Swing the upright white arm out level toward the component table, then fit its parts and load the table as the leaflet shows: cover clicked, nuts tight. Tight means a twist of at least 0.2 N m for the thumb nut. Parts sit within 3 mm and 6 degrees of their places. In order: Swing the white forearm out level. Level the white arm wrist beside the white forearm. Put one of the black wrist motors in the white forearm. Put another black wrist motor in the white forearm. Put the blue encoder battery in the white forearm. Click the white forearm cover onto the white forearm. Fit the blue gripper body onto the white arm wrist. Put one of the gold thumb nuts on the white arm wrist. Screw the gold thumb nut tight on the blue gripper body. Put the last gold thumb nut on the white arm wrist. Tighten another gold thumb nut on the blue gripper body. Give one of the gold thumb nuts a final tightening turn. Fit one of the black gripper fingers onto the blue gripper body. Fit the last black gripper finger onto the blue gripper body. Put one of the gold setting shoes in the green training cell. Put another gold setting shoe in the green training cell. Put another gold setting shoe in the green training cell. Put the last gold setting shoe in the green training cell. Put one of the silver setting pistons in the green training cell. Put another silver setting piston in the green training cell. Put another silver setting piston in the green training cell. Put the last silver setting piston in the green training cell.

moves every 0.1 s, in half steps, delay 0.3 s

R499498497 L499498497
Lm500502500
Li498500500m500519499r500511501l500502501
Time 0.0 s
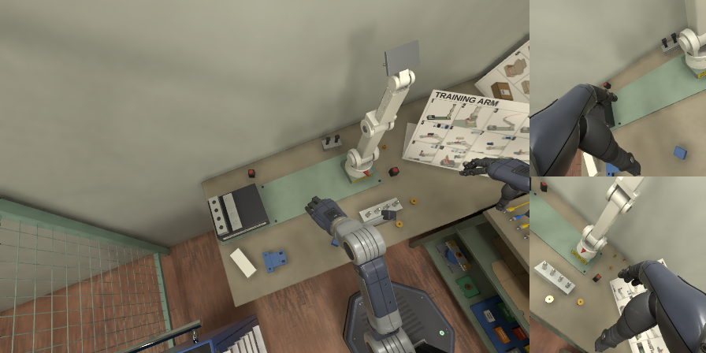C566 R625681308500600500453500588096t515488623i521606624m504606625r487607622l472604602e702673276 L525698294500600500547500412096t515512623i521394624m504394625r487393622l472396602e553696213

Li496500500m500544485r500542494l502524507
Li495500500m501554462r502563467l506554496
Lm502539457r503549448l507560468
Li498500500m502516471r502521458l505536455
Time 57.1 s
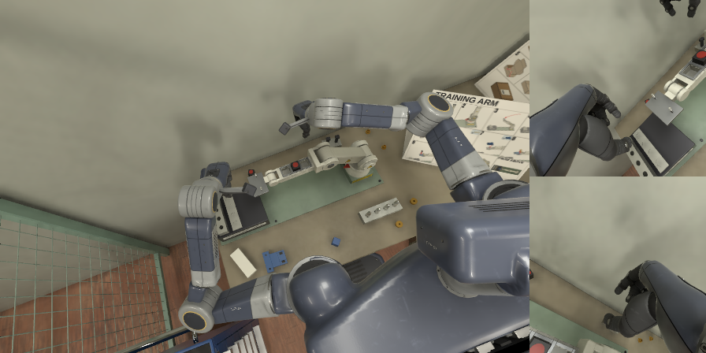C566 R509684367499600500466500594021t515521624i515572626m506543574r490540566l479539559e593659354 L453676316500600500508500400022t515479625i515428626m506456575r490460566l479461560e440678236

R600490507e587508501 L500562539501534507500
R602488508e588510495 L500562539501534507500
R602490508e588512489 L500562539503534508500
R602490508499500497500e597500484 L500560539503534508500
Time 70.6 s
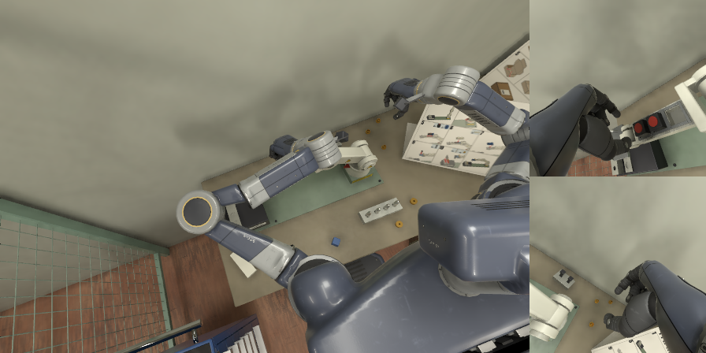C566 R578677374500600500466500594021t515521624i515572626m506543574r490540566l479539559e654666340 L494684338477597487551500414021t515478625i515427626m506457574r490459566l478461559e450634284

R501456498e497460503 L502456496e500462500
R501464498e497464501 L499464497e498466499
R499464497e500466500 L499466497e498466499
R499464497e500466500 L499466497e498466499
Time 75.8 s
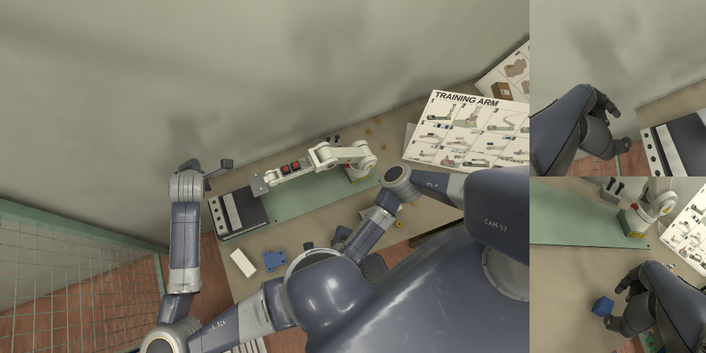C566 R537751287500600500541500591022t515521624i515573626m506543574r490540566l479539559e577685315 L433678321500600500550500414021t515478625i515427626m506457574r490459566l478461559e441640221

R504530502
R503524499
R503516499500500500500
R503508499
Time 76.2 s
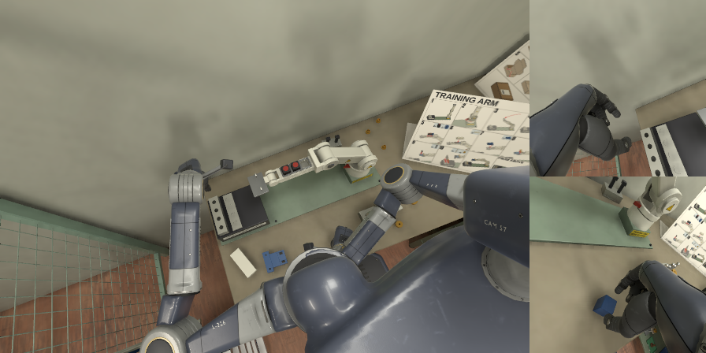C566 R537755287500600500540500592022t515521624i515573626m506543574r490540566l479539559e578686314 L433678321500600500550500414021t515478625i515427626m506457574r490459566l478461559e441640221

hold
R503500499
Rt500506500i500493500
hold
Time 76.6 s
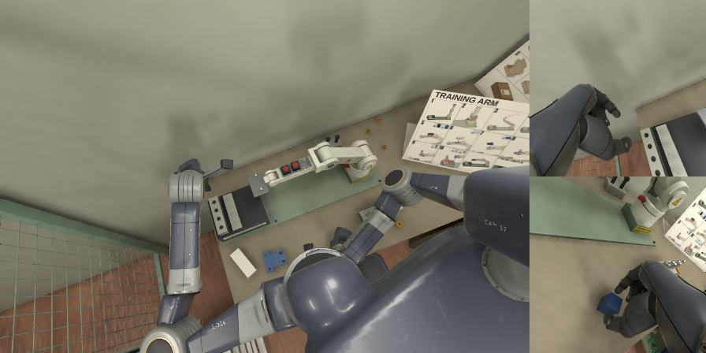C566 R537759287500600500540500592022t515521624i515573626m506543574r490540566l479539559e578686313 L433678321500600500550500414021t515478625i515427626m506457574r490459566l478461559e441640221

Rt500505500i500493500
Rt500504500i500493500
Rt500504500i500493500
Rt500502499i500495498
Rt501509497i502490496m500500498r500500499l500500499
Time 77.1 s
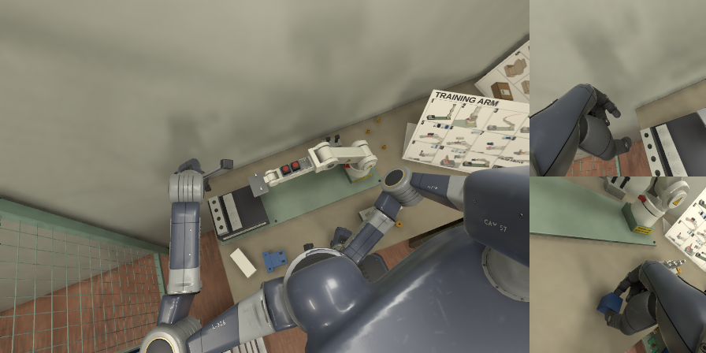C566 R537759287500600500540500592013t515526624i515566626m506543574r490540566l479539559e578687313 L433678321500600500550500414021t515478625i515427626m506457574r490459566l478461559e441640221

Rt502516495i503484494m500500497r500500497l501500497
Rt502519495i503484495m500500497
Rm500500497r500500497l501500497
Rm500500497r500500497
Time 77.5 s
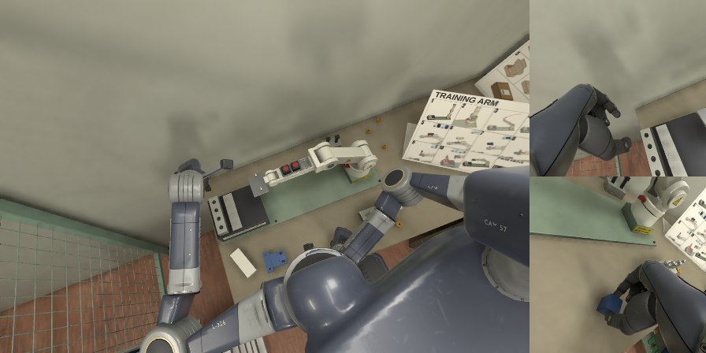C566 R537759287500600500540500592012t515526624i516563625m506543573r490540565l479539559e578687313 L433678321500600500550500414021t515478625i515427626m506457574r490459566l478461559e441640221

Rt501517495i502483494m500500497l500500498
Rm500500497r500500497l500500498
R499494502
R498486505502498501500m500500497r499501497l500501498
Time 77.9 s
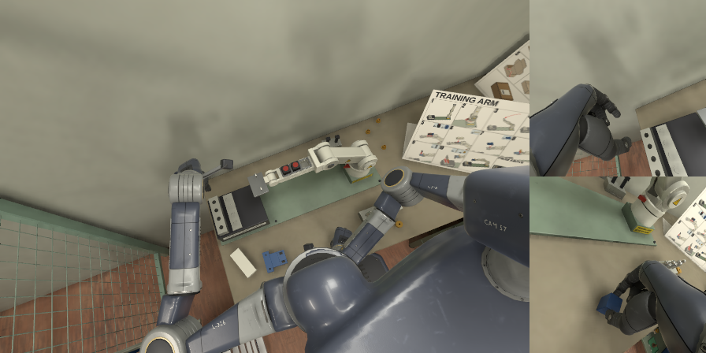C566 R537759287500600500540500592011t515528624i516563626m506544569r491540561l479539555e578687313 L433678321500600500550500414021t515478625i515427626m506457574r490459566l478461559e441640221

R488474517502492505500e495484522
R475460537502484510500t502517495m500500497l500501498e496474540
R464446552504476511500e499466552
R458438560505472513500m500501498r500501499l500501499e503458558
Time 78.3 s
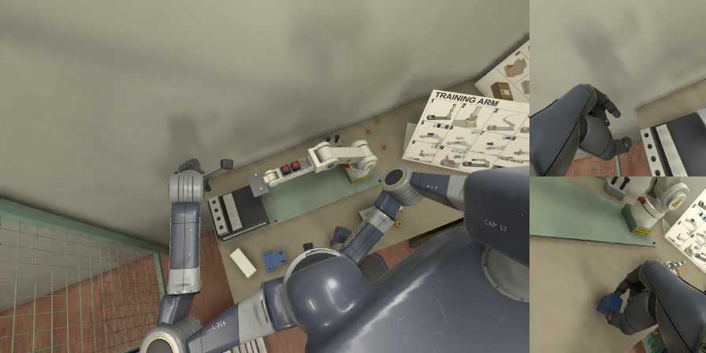C566 R536757288499600501539500592011t515528624i516563625m506544566r490540558l479540553e578685316 L433678321500600500550500414021t515478625i515427626m506457574r490459566l478461559e441640221

R458428560503470512500e507450562
R464416552502468510500e509444563
R469406545502468510500r500502499e510440561
R472404542500468509500e515438559
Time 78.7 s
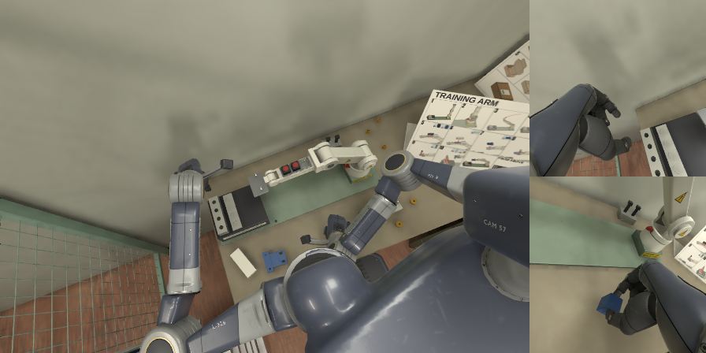C566 R528745300490599502521500598011t515528624i516563625m506544563r490541557l478541551e579676328 L433678321500600500550500414021t515478625i515427626m506457574r490459566l478461559e441640221

R474402543500470504500e518436554
R477402542499474502500e517432547
R481400544501480498500e513434539
R484400546503484493500e509438530
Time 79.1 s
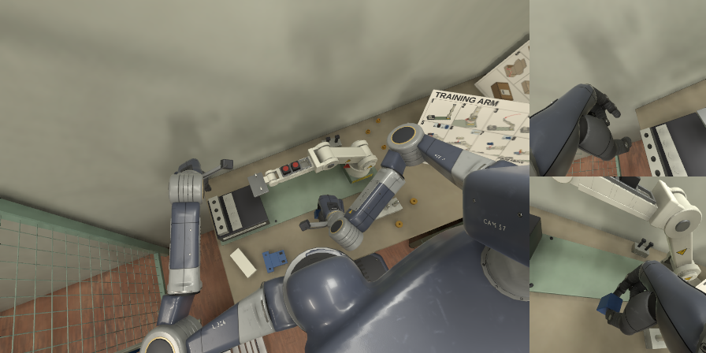C566 R521727309484599500500500600011t515528624i516563625m506545563r490543556l478542551e581666338 L433678321500600500550500414021t515478625i515427626m506457574r490459566l478461559e441640221

R485400544502486490500e506436527
R487402544500488489500e506436522
R485416554503488488500e511442520
R483438569503486488500e517452516
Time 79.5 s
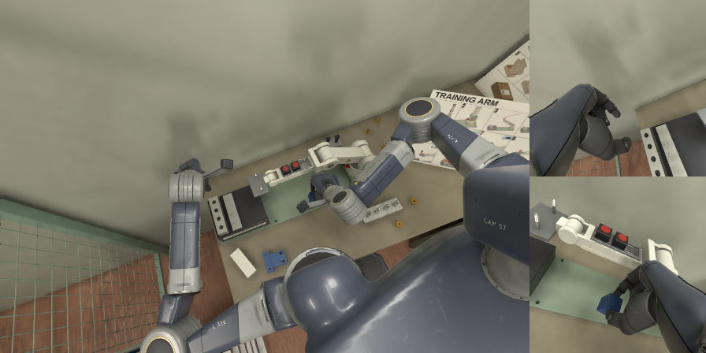C566 R516703320488599498482500598011t515528624i516563625m506545563r490543556l478542551e584648348 L433678321500600500550500414021t515478625i515427626m506457574r490459566l478461559e441640220

R483466573502484490500e522462514
R485494568503486493500
R489512550502490495500
R495518526
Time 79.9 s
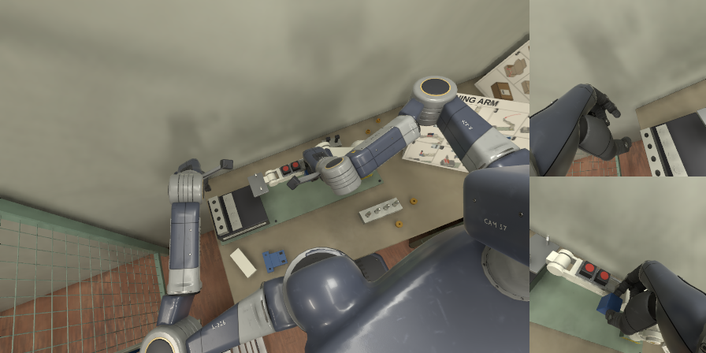C566 R512688331496600499473500596011t515528624i516563625m506545563r490543556l478542551e586639351 L433678321500600500550500414021t515478625i515427626m506457574r490459566l478461559e441640220

R501514507
R503506499502500501500
hold
hold
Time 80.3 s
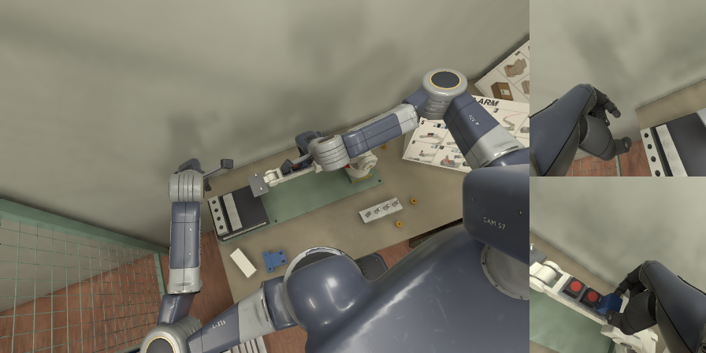C566 R509689343500600499466501594011t515528624i516563625m506545563r490543556l478542551e589637353 L433678321500600500550500414021t515478625i515427626m506457574r490459566l478461559e441640220

R503498499
hold
hold
R504496500
hold
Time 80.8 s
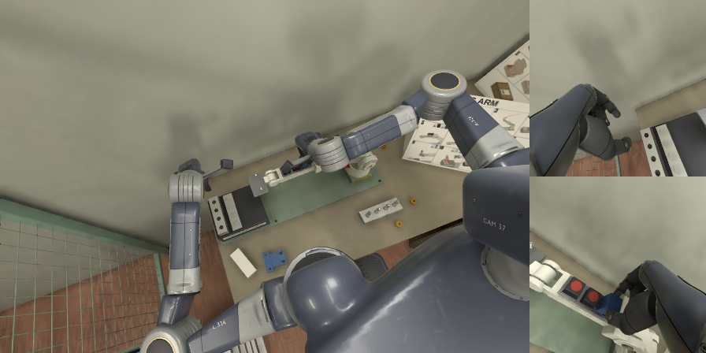C566 R509690343500600500466500594011t515528624i516563625m506545563r490543556l478542551e589638352 L433678321500600500550500414021t515478625i515427626m506457574r490459566l478461559e441640220

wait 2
R504500500
R506502501500502500500
R506506501t503517495
R504508500
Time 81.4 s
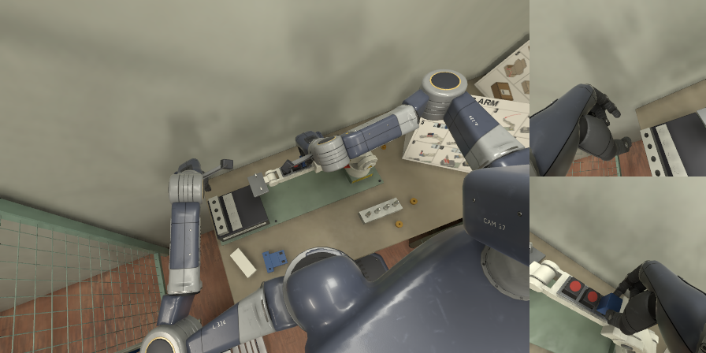C566 R510690343500600500466500594011t515528624i516563625m506545563r490543556l478542551e590638353 L433678321500600500550500414021t515478625i515427626m506457574r490459566l478461559e441640220

R503508499
R503510499
R503510499
R503510499
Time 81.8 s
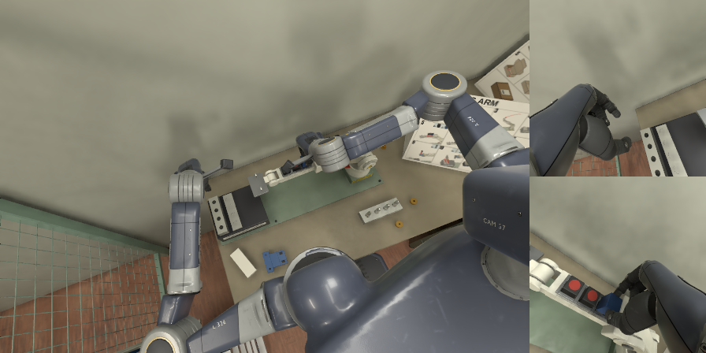C566 R510691343500600500467500594011t516528624i516563625m506545563r490543556l478542551e590639353 L433678321500600500550500414021t515478625i515427626m506457574r490459566l478461559e441640220

R503510499
R503508497
R503508497
R503510499
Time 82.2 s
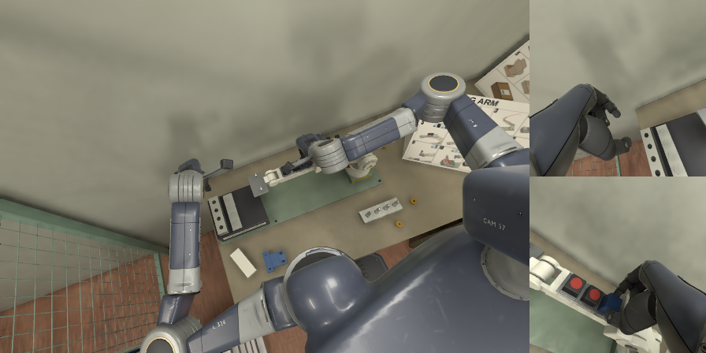C566 R510694344500600500467500594011t516528624i516563625m506545563r490543556l478542551e590640352 L433678321500600500550500414021t515478625i515427626m506457574r490459566l478461559e441640220

R503510499e500500500
R503508499e500498500
R503504499
hold
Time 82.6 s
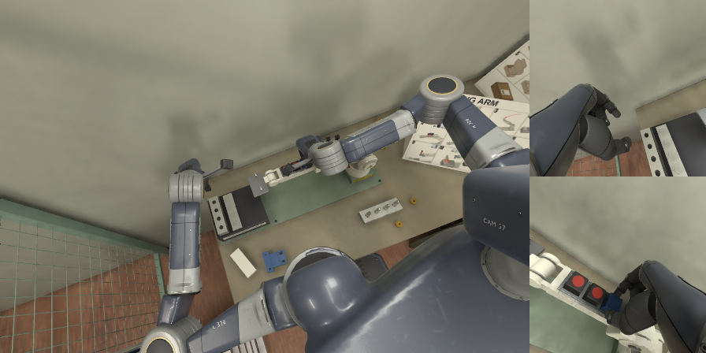C566 R510696344500600500467500594011t516528624i516563625m506545563r490543556l478542551e590641352 L433678321500600500550500414021t515478625i515427626m506457574r490459566l478461559e441640220

hold
Rt501509498i501492498
Rt500499500i500499500
Rt500498500i500501500
Rt500497500i500502500
Rt500497500i500504500
Rt500495500i500507500m500499503r500499502l500499501
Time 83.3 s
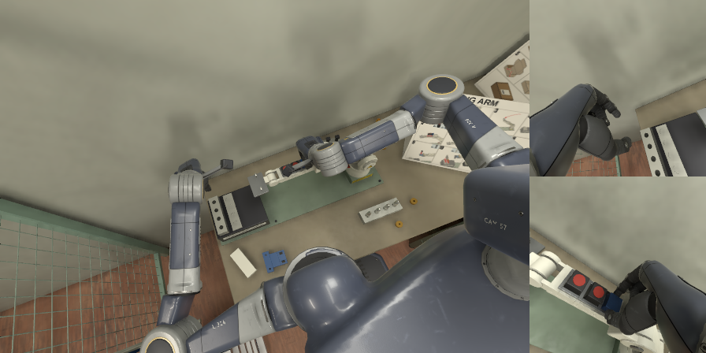C566 R510697344500600500467500594012t516527624i516564626m506545563r490543556l478542551e590641352 L433678321500600500550500414021t515478625i515427626m506457574r490459566l478461559e441640220

Rt500498500m500499506r500497503l500499504
Rt499499500m500500506r500498506l500499503
Rm500500506r500499504l501499505
Ri499500500m500500505l500500503
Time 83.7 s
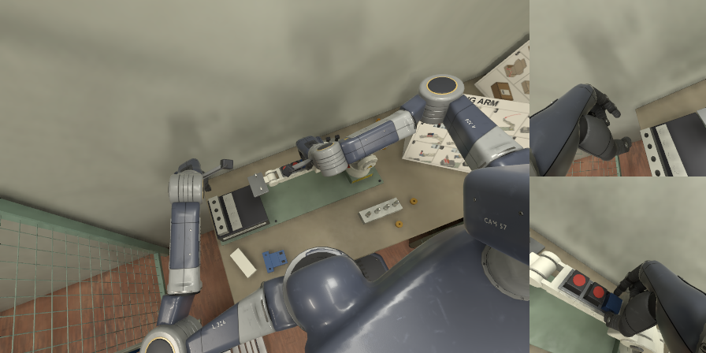C566 R510697344500600500467500594020t516522624i516570626m506544565r490542557l478541552e590641352 L433678321500600500550500414021t515478625i515427626m506457574r490459566l478461559e441640220

R503494497m500500504r500500502l500500503 L503504497500504500500t500507500i500494500
R503484497r500500502 L500514496501508498500t500510500i500491500
R513472501500498500500r500500502 L496530494502514496500
R529460504500494500500m500500501r500500502l501500501 L493550490502524495500
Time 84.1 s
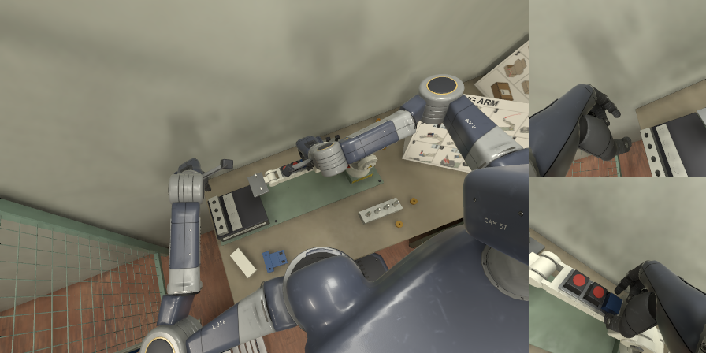C566 R510697344500600500467500594021t515522624i515572626m506543572r490540562l478540557e590641352 L433678321500600500550500413022t515479625i515427626m506457574r490459566l478461559e442640220

R555454509500490500500r500500502e558472517 L492564488502530495500
R579456513500484500500r500500502e590470518 L493570486504532495500
R596462514500480500500l500499501 L498572486503534493500
R604468511500476500500 L502572481503534493500e519538497
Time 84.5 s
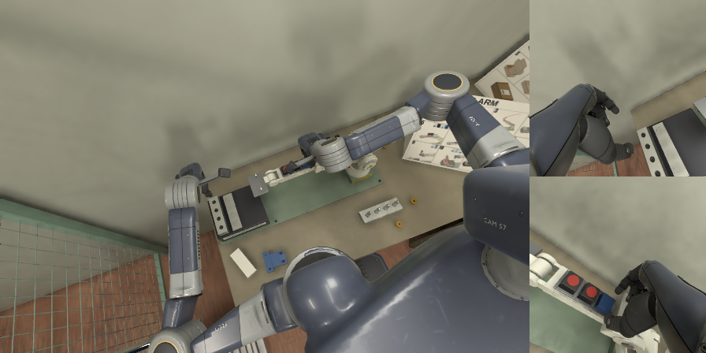C566 R514690344500600500464500593021t515522624i515572626m507543574r490540564l478540559e597637354 L431687320504600501537499407035t515488625i515419626m506457574r490459566l478461559e445647217

R607472510500476500500 L503572477501534492500
R608476508498474499500 L502572475501534492500
R606480508498472499500e648490447 L507570470501536492500
R604482507500474500500e647486429 L510566463500536491500
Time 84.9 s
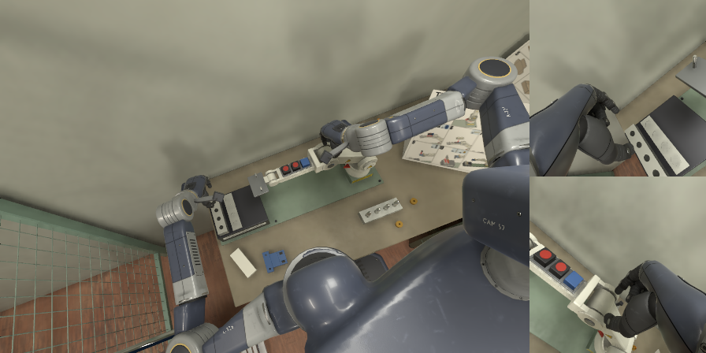C566 R535682347500600501450500586021t515522624i515572626m507543574r490540566l478539560e625633354 L431703317510600501513500401036t515488625i515418626m506457574r490459566l478461559e449656215

R587486506500478500500 L513560451500534491500
R562492503500484500500 L516556444499534493500
R534496502500490500500 L516556439497536492500e509512500
R513498501 L517558437497536492500e505508502
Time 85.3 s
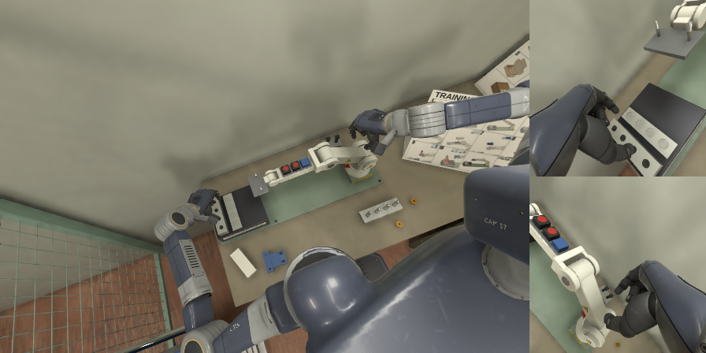C566 R557678349500600500434500575021t515522624i515572626m507543574r490540566l478539560e655632341 L432718309517599498486500401036t515488625i515418626m506457574r490459566l478461559e453664216

L517558437496534494500
L522558435496534494500
L526560431497536497500
L530562428498536499500
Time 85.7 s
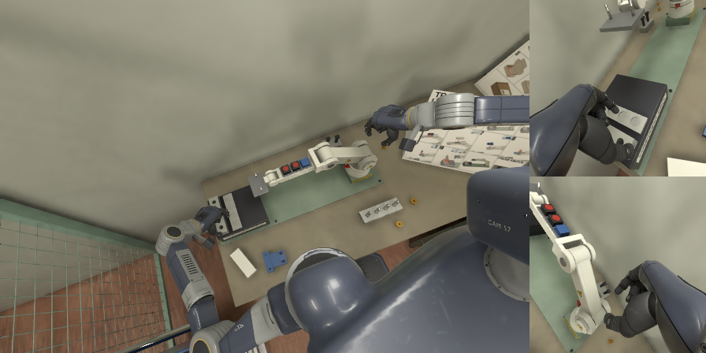C566 R563677350500600501429499570021t515522624i515572626m507543574r490540566l478539560e661632336 L436729298521598492464500407036t515488625i515418626m506457574r490459566l478461559e454666216

L532564429498534499500e514512493
L533562431500532500500e511510494
L528552442500526500500e511508496
L520536459500518500500
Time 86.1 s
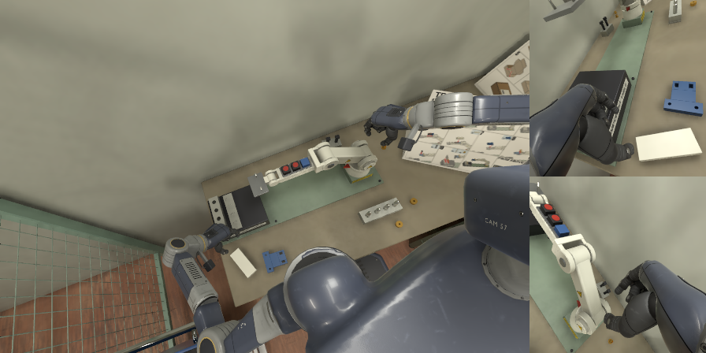C566 R563678350500600500429500571021t515522624i515572626m507543574r490540566l478539560e661632336 L442745281520597484438500421036t515488625i515418626m506457574r490459566l478461559e458671215

L512520477498512499500
L504506491
hold
L501498498
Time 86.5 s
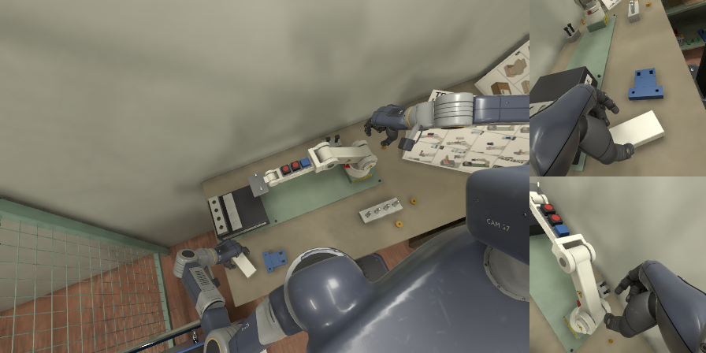C566 R563678350500600500429500571021t515522624i515572626m507543574r490540566l478539560e661632336 L447755270518597481426501433036t515488625i515418626m506457574r490459566l478461559e460672214

hold
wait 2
R503500497
hold
hold
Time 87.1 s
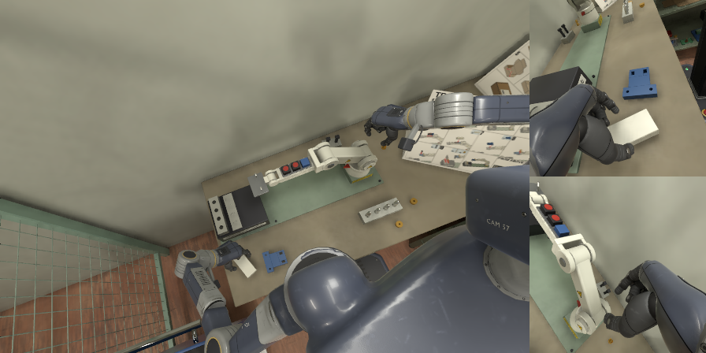C566 R563678350500600500429500571021t515522624i515572626m507543574r490540566l478539560e661632336 L447755269518596480425500434036t515488625i515418626m506457574r490459566l478461559e460672214

R501500498
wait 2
L500506500
L497516501
L499526502502498501500
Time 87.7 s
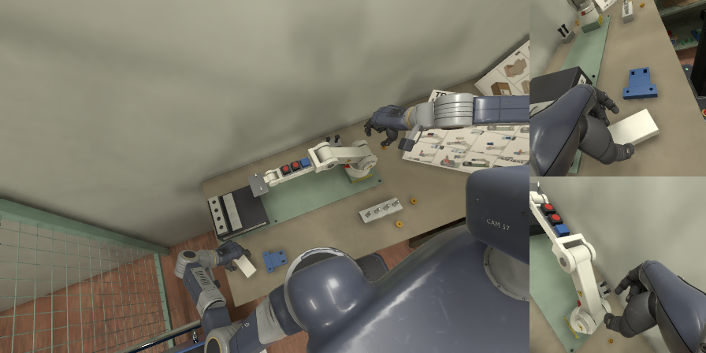C566 R563678350500600500429500571021t515522624i515572626m507543574r490540566l478539560e661632336 L447755269518596480425500434036t515488625i515418626m506457574r490459566l478461559e460672214

L499528502
L500524500
L501516498
L503508499
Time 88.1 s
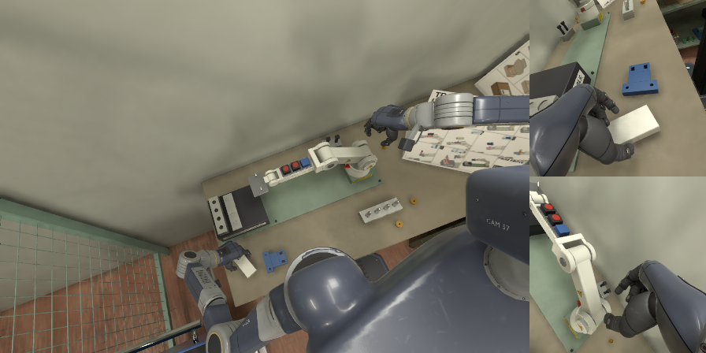C566 R563678350500600500429500571021t515522624i515572626m507543574r490540566l478539560e661632336 L446759270518597481425501433036t515488625i515418626m506457574r490459566l478461559e460674216

hold
hold
Lt500495500i500503500
Lt500494500i500504500
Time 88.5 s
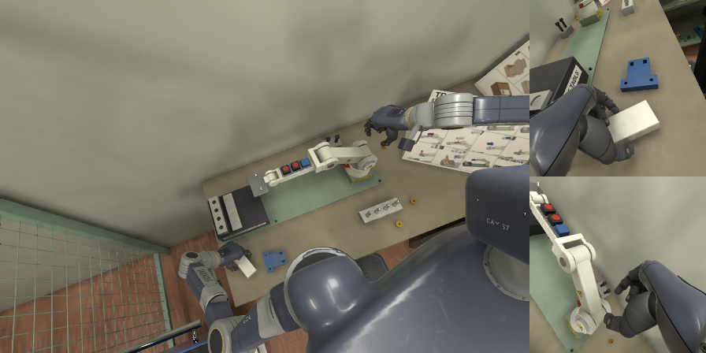C566 R563678350500600500429500571021t515522624i515572626m507543574r490540566l478539560e661632336 L446763270517597481425500433036t515488625i515418626m506457574r490459566l478461559e461675219

Lt500494500i500505500
Lt500496500i500507500
Lt500496500i500507500
Lt500496500
Lt501487498i502514497m500500499r500500499
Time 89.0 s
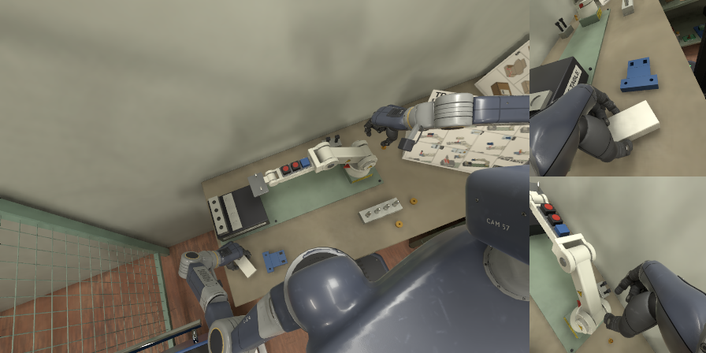C566 R563678350500600500429500571021t515522624i515572626m507543574r490540566l478539560e661632336 L446763270517597481425500433027t515482625i515423626m506457574r490459566l478461559e461675219

Lt502474493i504526492m500500497r500500497l501500498
Lt503464487i505536486m500500497
Li505534487m500500497r500500497l501499497
Lt504464488i502536486m500500497r500500497
Lt507465488m500500497l500500498
